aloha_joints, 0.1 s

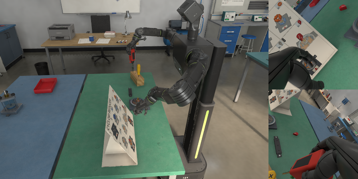R joints 116 100 -109 113 103 -63 -24, 414 -408 295, 1 0 -100, 81 58 1, 36, tips 12 9 105, 18 58 106, 4 59 105, -10 58 101, -23 54 92. L joints 83 59 -127 132 14 -57 94, 396 183 89, 0 0 -100, -98 19 0, 42, tips 12 -12 104, 20 -67 105, 5 -67 105, -8 -34 55, -18 -33 50. Torso joints 793. Base. Camera 520 1141 854, -7 -86 -51, -100 8 0
[1.452, 1.028, -2.208, 2.300, 0.239, -1.003, 1.638, 0.52, 0.012, -0.012, 0.104, 0.020, -0.067, 0.105, 0.005, -0.067, 0.105, -0.008, -0.034, 0.055, -0.018, -0.033, 0.050, 2.020, 1.742, -1.900, 1.979, 1.798, -1.096, -0.423, 0.45, 0.012, 0.009, 0.105, 0.018, 0.058, 0.106, 0.004, 0.059, 0.105, -0.010, 0.058, 0.101, -0.023, 0.054, 0.092, 0.793, 0.000, 0.000, 0.000]

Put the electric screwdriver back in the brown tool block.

[1.443, 1.024, -2.209, 2.292, 0.229, -1.001, 1.643, 0.52, 0.012, -0.012, 0.104, 0.020, -0.067, 0.105, 0.005, -0.066, 0.105, -0.008, -0.034, 0.055, -0.017, -0.033, 0.050, 2.090, 1.855, -1.942, 1.905, 1.706, -1.130, -0.386, 0.26, 0.012, 0.045, 0.095, 0.017, 0.040, 0.100, 0.003, 0.048, 0.102, -0.010, 0.051, 0.099, -0.023, 0.054, 0.092, 0.796, 0.000, 0.000, 0.000]
